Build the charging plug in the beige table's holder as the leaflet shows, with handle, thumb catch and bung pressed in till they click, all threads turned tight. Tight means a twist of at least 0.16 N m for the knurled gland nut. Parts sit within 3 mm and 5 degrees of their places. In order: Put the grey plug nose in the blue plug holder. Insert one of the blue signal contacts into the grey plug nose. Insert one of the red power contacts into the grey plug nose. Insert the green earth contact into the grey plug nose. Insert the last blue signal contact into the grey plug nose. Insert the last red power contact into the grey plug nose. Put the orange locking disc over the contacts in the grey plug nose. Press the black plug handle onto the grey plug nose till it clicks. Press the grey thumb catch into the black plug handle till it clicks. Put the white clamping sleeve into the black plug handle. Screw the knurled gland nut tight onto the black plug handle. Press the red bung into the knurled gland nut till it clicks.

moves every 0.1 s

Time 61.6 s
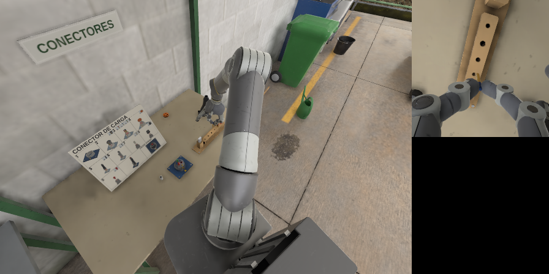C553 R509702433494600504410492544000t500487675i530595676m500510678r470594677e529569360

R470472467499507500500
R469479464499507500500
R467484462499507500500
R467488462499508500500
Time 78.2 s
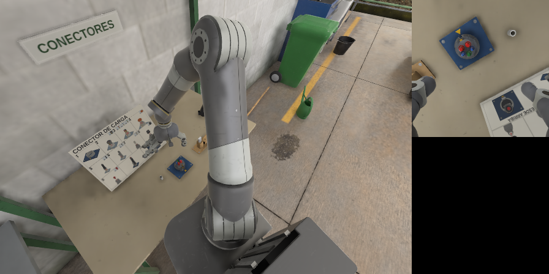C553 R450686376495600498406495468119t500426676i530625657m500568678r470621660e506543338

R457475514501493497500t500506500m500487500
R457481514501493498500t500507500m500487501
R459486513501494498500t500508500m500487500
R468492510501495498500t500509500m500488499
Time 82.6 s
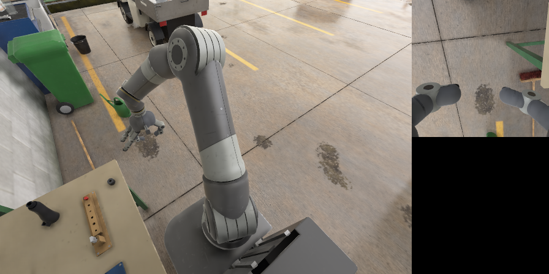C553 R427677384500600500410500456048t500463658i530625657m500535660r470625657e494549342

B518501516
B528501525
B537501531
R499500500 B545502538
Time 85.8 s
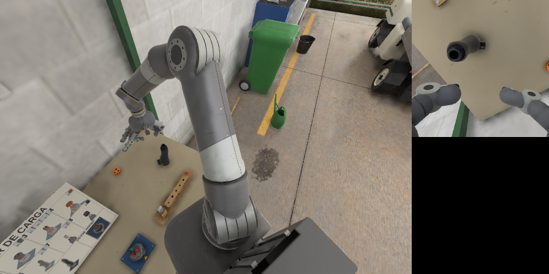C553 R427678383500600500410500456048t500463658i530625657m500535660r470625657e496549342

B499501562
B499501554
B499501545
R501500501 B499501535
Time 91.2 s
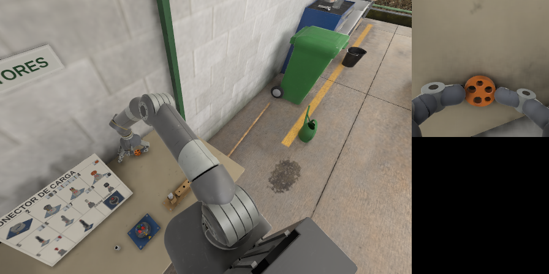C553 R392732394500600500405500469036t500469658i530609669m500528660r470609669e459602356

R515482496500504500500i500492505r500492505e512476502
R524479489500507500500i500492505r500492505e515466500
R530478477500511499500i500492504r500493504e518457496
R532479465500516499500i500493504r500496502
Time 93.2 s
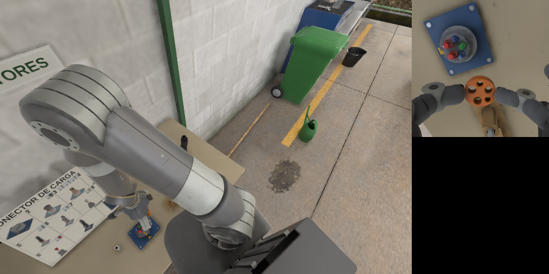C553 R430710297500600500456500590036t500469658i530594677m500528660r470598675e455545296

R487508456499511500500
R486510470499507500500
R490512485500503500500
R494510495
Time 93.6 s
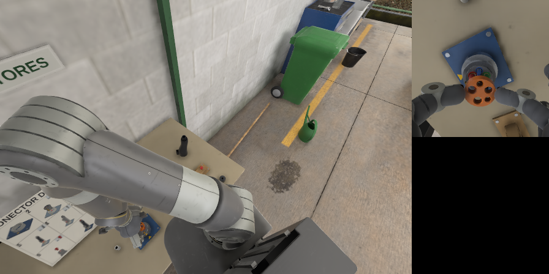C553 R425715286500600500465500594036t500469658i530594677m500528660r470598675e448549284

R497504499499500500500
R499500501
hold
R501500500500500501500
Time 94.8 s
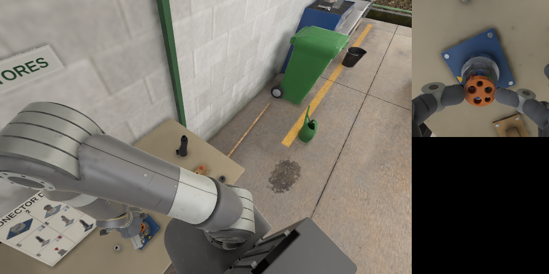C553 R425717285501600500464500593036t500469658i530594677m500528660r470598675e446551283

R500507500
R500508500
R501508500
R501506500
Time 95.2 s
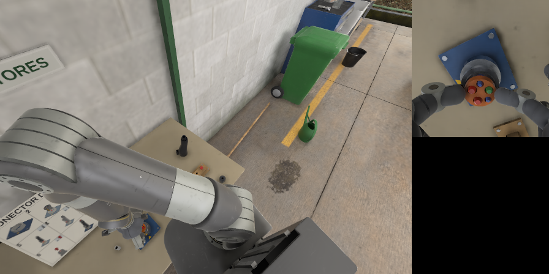C553 R425721285501600500464500593036t500469658i530594677m500528660r470598675e443554284

R500503500
hold
hold
Rt500505499m500493498
Rt500498505i500505497m500500505r500504498
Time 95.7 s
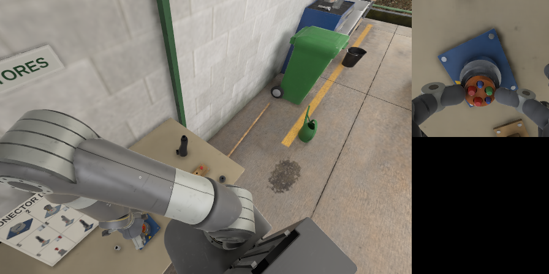C553 R425721285501600500464500593036t500469658i530594677m500528660r470598675e443555284

Rt500478518i500515492m500521517r500513492
Rt500454521i500520488m500547520r500520487
Rt500448514i500519488m500557512r500518488
Rt500460503i500516489r500515488
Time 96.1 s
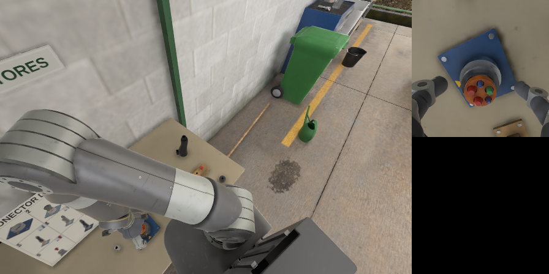C553 R425721285501600500464500593115t500432679i530612666m500570681r470615665e443555284

Rt500480498i500511491r500509492
Rt500489497i500507494m500507498r500506495
Rt500494498
R500499500t500500498m500497499
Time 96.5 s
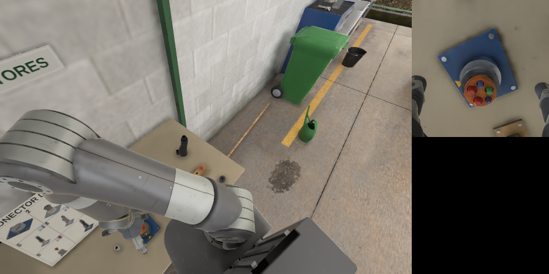C553 R425721285501600501464500593152t500410677i530620661m500590678r470625656e443555284

R500493501t500509499m500488500
R500485503t500510499
R501478512500499500500t500511500m500489500
R502474524500498499500t500508500m500489500
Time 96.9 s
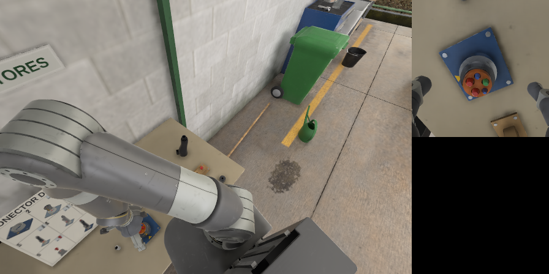C553 R425715288500600501463500593134t500420676i530620661m500577679r470625657e448550285

R502475536500497500500t500507500m500489500
R502479544500496500500t500506500m500489500
R502484547500495499500t500506499m500489499
R501487549500495500500t500507500m500489500
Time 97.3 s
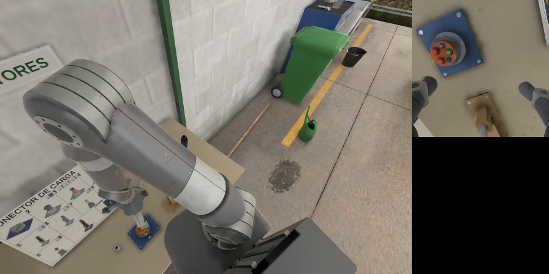C553 R426706306501600501458500591113t500428676i530620661m500564678r470625657e458543298

R501489550500495500500t500508500m500488500e520497535
R503490550500494500500t500508500m500488500e519500533
R503492550500494500500t500509500m500488500
R502493550500495500500t500509500m500489500
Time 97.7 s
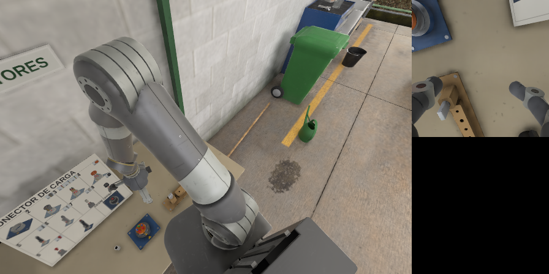C553 R427701328500600500449500586091t500436676i530620661m500550678r470625657e466543312

R502494550500495500500t500509500m500495500
R502494550500495500500t500509500m500496500
R502495550500495500500t500509500
R502496550500495500500t500509500
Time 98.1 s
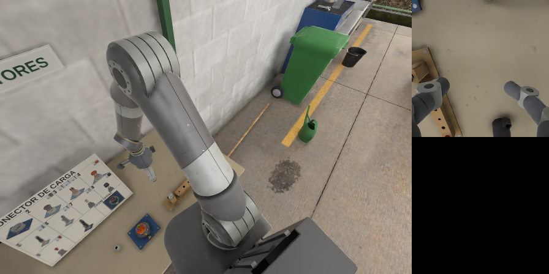C553 R428698351500600500443501582075t500446676i530620661m500544678r470625657e472545324

R502496551501495500500t500500499m500498500
R502497551501494500500t500502499i500503497m500493499r500498501
R502497550500494500500t500503500i500505496m500499500r500499500
R502498549500495501500t500505500m500501500r500500499
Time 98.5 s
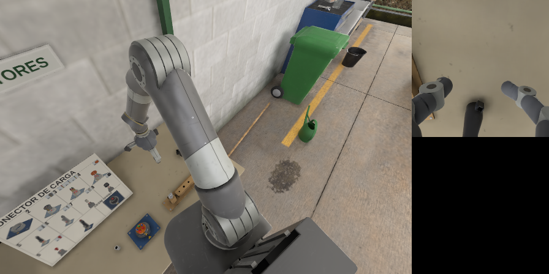C553 R429697374501600499435501576067t500449676i530620662m500539678r470623658e476551335

R502498547501496501500t500505500
R502498543501497500500t500501500m500501500
R501499533501497500500t500503499i500501499m500495499r500500501
R501500521t500503500i500502498m500501500r500500501
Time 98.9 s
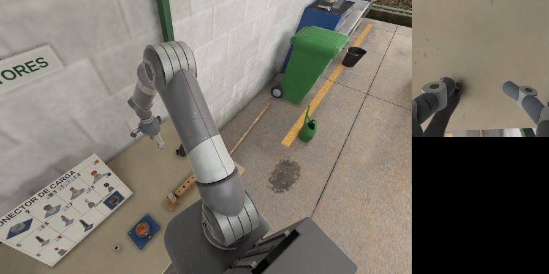C553 R429696392500600500431500572065t500453676i530623659m500541678r470625656e479557343

R501500510r500500501
Ri500503497
R499500500500500500500
Ri500504497r500501499
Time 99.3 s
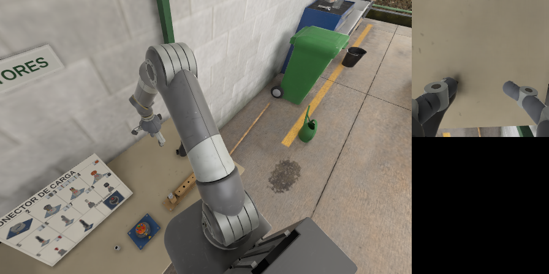C553 R429696395500600500431500572064t500455676i530622659m500542678r470623658e479558345

hold
Ri500502498 B499500500
B492500498
B479500496
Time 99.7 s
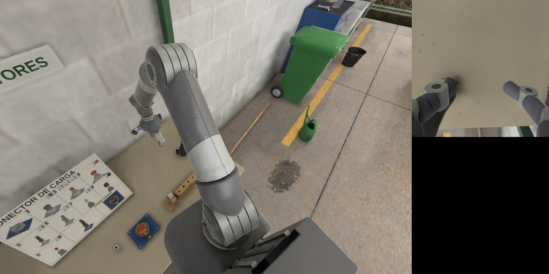C553 R430697395500600500431500572064t500456676i530625657m500542678r470623658e479558344

B465500493
B454500491
B446501489
B443501487
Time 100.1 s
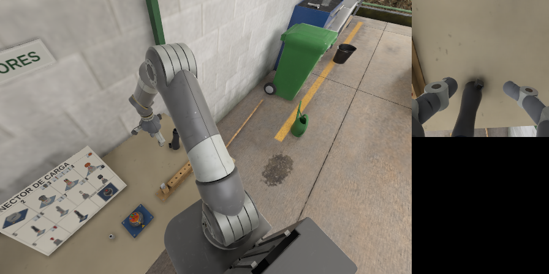C553 R429697395500600500431500572064t500456676i530625657m500542678r470623658e479558344

B444501489
B448500491
B457500492
B469500493
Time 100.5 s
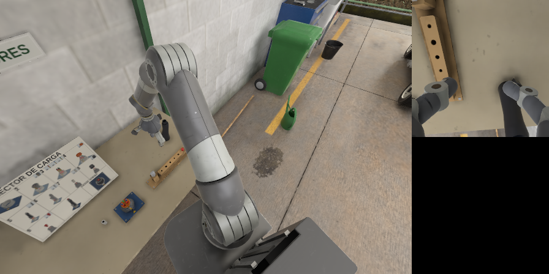C553 R429696395500600500431500572064t500456676i530625657m500542678r470623658e478558345

R500501502 B484500495
hold
hold
hold
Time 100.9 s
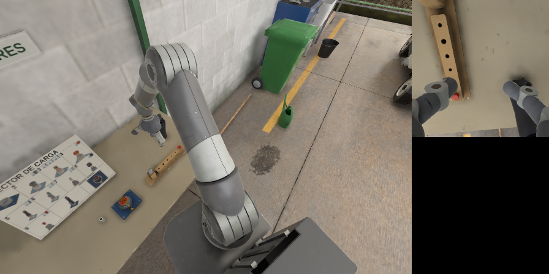C553 R430697395500600500431500572064t500456676i530625657m500542678r470623658e479558344

hold
hold
hold
R500494502
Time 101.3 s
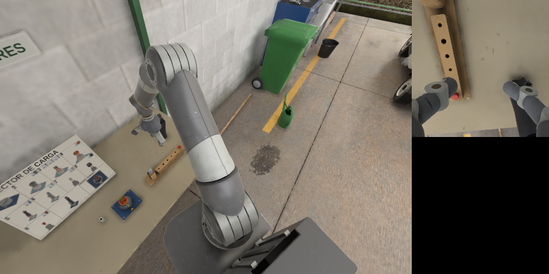C553 R430696395500600500431500572064t500456676i530625657m500542678r470623658e479558344

R500486505
R500478514
R499475523
R499475534
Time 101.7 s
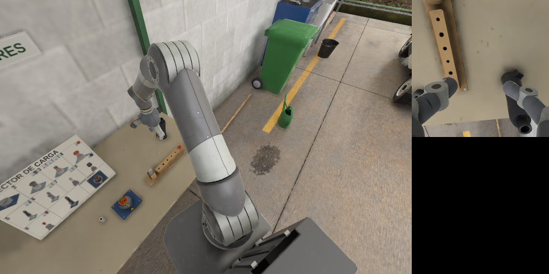C553 R429688401500600500431500572064t500456676i530625657m500542678r470623658e481556344

R499479542
R501487546
R503495547
R504503543
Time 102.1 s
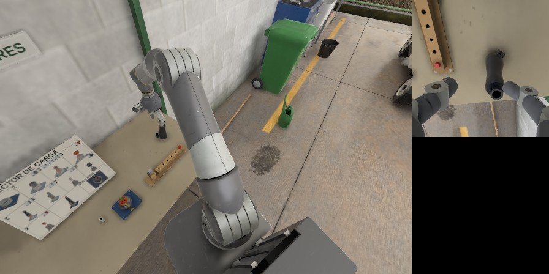C553 R430681421500600499431501572064t500456676i530625657m500542678r470623658e481565351

R504510536
R503513522
R501513509
R500508502
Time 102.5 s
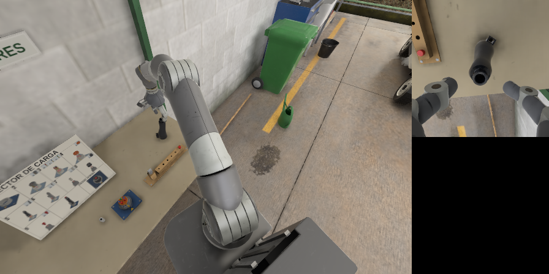C553 R431686431500600499431501572064t500456676i530625657m500543678r470623658e480575357

hold
hold
hold
R499507500
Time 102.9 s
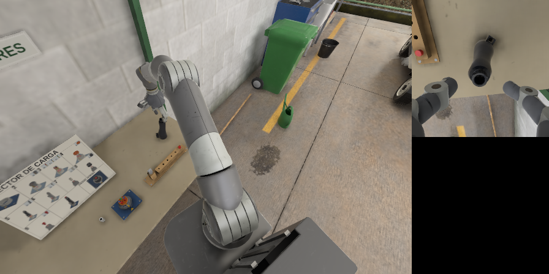C553 R431687431500600500431500572064t500456676i530625657m500542678r470623658e480575357

R499514499
R499519499
R499519499
R500519499
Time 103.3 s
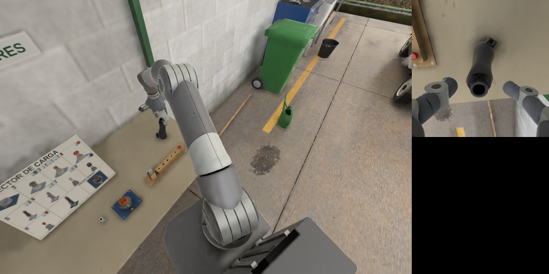C553 R430695431500600500431500572064t500456676i530625657m500542678r470623658e479579359

R500516500
R500512500
R500508500
R500504500
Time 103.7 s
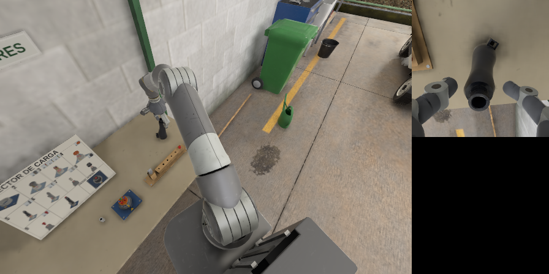C553 R430700431500600500431500572064t500456676i530625657m500542678r470623658e478582360

hold
hold
Rt500504500m500496500
Rt500505500m500495500
Rt500505500
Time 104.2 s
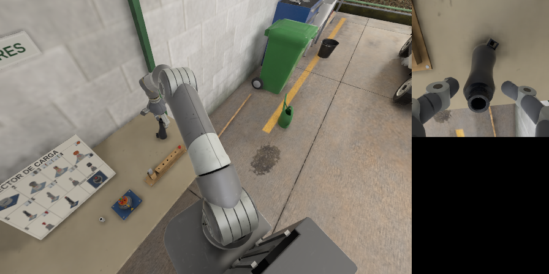C553 R430701431500600500431500572057t500459676i530625657m500539678r470623658e478582360

Rt500505500m500495500
Rt500505500m500495500
Rt500505500m500495500
Rt500505500m500495500
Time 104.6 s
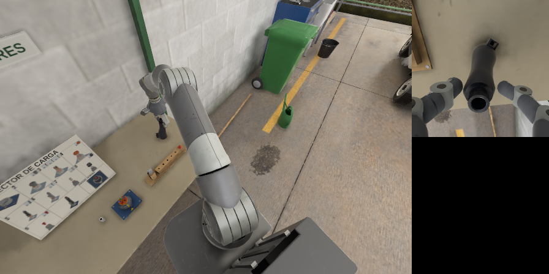C553 R430701431500600500431500572047t500464676i530625657m500534678r470623658e478582360

Rt500505500m500495500
Rt500505500m500495500
Rt500505500m500495500
Rt500501500m500499500
Rt500513496i500497503m500480493r500499500
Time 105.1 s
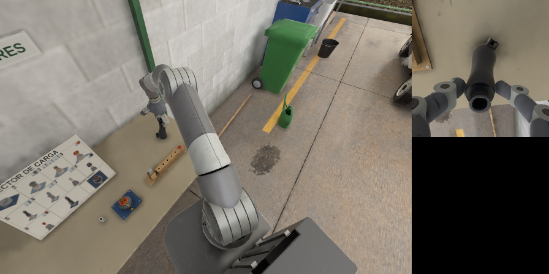C553 R430701431500600500431500572040t500467676i530625657m500530678r470623658e478582360

Rt500526490i500493506m500461482r500496503
Rt500536483i500493506m500448471r500493506
Rt500535484i500492506m500450472r500493505
Rt500535485i500492506m500449473r500494504
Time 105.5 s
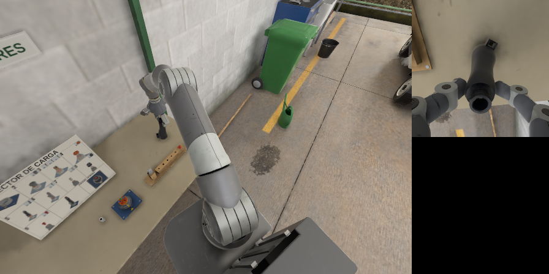C553 R430701431500600500431500572034t500470675i530617663m500528677r470615666e478582360

Rt500529489i500492506m500455478r500494504
Rt500524492i500492505m500462484r500492505
Rt500518495i500492505m500470489r500492505
Rt500515496i500492505m500475492r500492505
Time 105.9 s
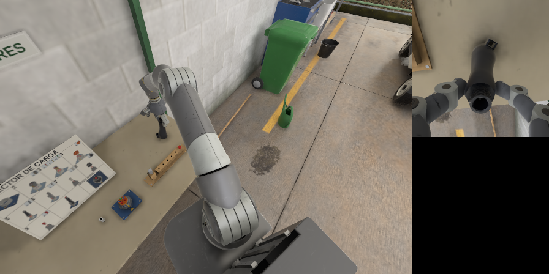C553 R430701431500600500431500572035t500470675i530607670m500528677r470606671e478582360

Ri500492505r500493504
Ri500492504r500496502
Ri500496502
R500500499
